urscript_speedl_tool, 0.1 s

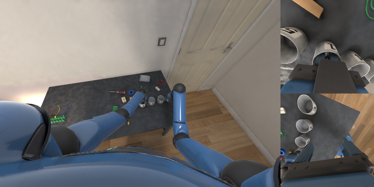R 260 727 396, 0 100 5, 67 3 -74, 94. L 22 896 494, 4 100 9, 89 -8 44, 17. Base. Camera 918, 0 82 57, 100 0 0

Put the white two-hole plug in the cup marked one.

speedl(in_tool([0.000, 0.000, 0.000, 0.00, 0.00, 0.00]), a=5) # right
rq_move(0) # right
speedl(in_tool([0.000, 0.000, -0.019, 0.00, 0.00, 0.00]), a=5) # left
rq_move(188) # left
set_base([0.000, 0.000, 0.00])
